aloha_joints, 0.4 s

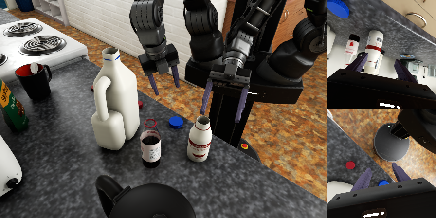R joints 4 7 0 120 -14 67 -32, 356 -230 89, -26 13 -96, -58 77 26, 64. L joints -75 32 -21 141 -108 51 150, 455 -34 116, 89 1 -46, 0 100 3, 84. Torso joints 576. Camera 934 -22 512, -71 -27 -65, -37 93 2
[-1.315, 0.552, -0.373, 2.455, -1.886, 0.890, 2.615, 0.76, 0.069, 0.127, 0.004, 2.099, -0.243, 1.176, -0.562, 0.58, 0.576]

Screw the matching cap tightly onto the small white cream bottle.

[-1.332, 0.807, -0.311, 2.371, -1.934, 1.006, 2.862, 0.76, 0.179, 0.029, -0.086, 1.960, -0.292, 1.184, -0.886, 0.58, 0.576]
